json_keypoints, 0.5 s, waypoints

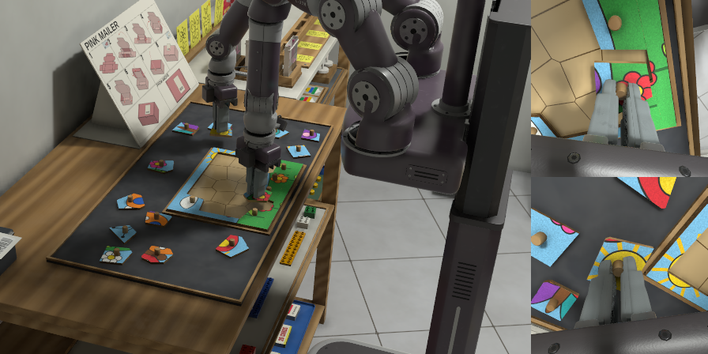R 520 -180 61, 0 0 -100, -71 71 0, 10. L 336 77 58, 1 1 -100, -90 43 -1, 10. Base. Camera -156 1605 1041, 25 -82 -51, -95 -32 4
{"right": {"points": [520.8, -180.6, 180.8, 531.1, -191.0, 60.7, 509.7, -169.4, 60.9]}, "left": {"points": [333.9, 75.8, 177.8, 321.8, 83.3, 57.7, 349.3, 70.3, 58.0]}, "base": [0.0, 0.0, 0.000]}

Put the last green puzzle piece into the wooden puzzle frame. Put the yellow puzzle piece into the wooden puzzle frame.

{"right": {"points": [520.8, -180.1, 180.9, 527.6, -187.1, 60.9, 513.3, -172.7, 60.9]}, "left": {"points": [334.0, 72.9, 161.8, 325.9, 77.0, 41.7, 344.5, 68.9, 41.9]}, "base": [0.1, 0.1, 0.000]}
